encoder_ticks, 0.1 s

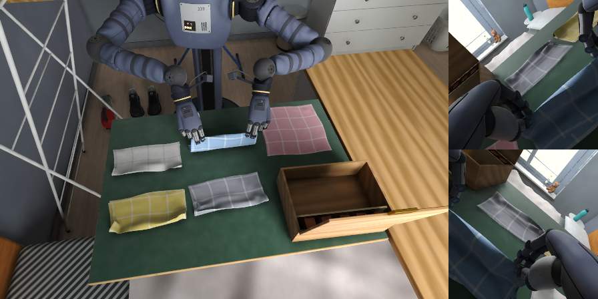R joints 85 15 -88 87 -127 60 -121, 607 76 83, 5 11 -99, 91 40 9, 0, tips 17 45 122, 24 56 125, 5 54 124, -10 43 56, -22 42 51. L joints 58 60 -57 115 47 -71 56, 564 255 83, 10 -8 -99, -99 -4 -9, 0, tips 16 -43 123, 23 -56 125, 6 -55 124, -11 -43 56, -22 -42 51. Torso joints 577. Base. Camera 1152 218 799, -57 -5 -82, -10 100 0
3012,2216,1043,3035,604,2734,667,0,17,45,122,24,56,125,5,54,124,-10,43,56,-22,42,51,2709,2728,1402,3360,2581,1237,2682,0,16,-43,123,23,-56,125,6,-55,124,-11,-43,56,-22,-42,51,577,0,0,2048

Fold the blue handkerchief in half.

2996,2204,1036,3002,579,2701,663,0,17,57,117,22,46,121,5,48,121,-10,42,56,-21,42,51,2693,2719,1397,3333,2554,1270,2677,0,16,-49,121,22,-52,123,6,-52,123,-11,-43,55,-22,-42,51,577,0,0,2048
